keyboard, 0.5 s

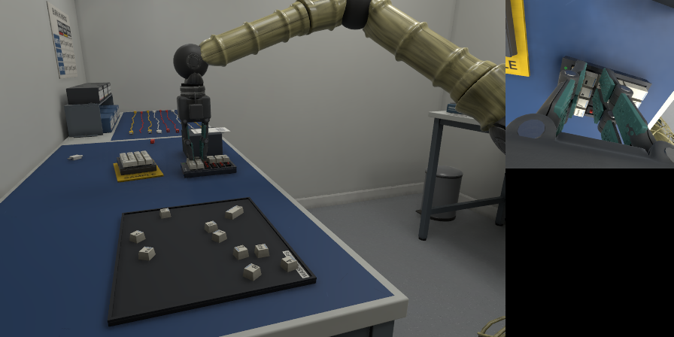R -155 218 902, 0 100 0, 96 0 29, 22. Camera 1129, 0 28 96, 100 1 0

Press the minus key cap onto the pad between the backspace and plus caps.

> a4 r5 s5 z2
